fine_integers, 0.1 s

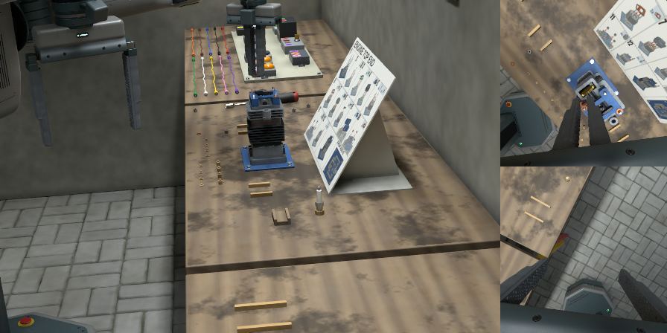R 732 -405 348, 0 0 -100, -64 -77 0, 128. L 624 414 225, -1 -1 -100, 100 0 -1, 13. Base. Camera 1492 -1371 734, -42 83 -36, 90 43 -6
73231,-40453,34769,-29476,10752,30,12800,62377,41427,22491,-22237,-22157,226,1268,0,0,0

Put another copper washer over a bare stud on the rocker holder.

73208,-40428,34802,-29472,10743,31,12800,66390,41660,21068,-22261,-22204,-28,0,-2,-2,-5
